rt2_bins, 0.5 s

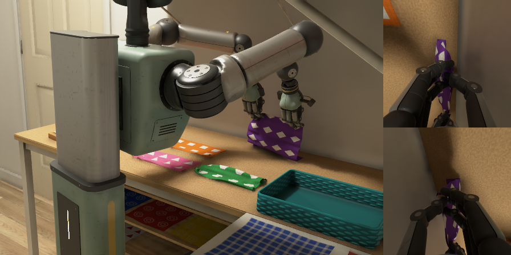R 720 -96 939, 42 2 -91, -91 -4 -42, 0, tips 0 -8 145, 23 -4 144, 0 9 149, -23 -4 144. L 707 78 941, 43 2 -90, 90 4 43, 0, tips 0 3 144, 23 4 144, 0 -12 150, -23 3 144. Base. Camera -658 -968 1373, 66 69 -28, 73 -69 3

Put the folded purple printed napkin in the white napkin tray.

0 99 126 101 127 143 128 255 128 128 128 128 128 128 128 128 128 128 128 128 99 127 101 127 145 128 255 128 128 128 128 128 128 128 128 128 128 128 128 128 128 128
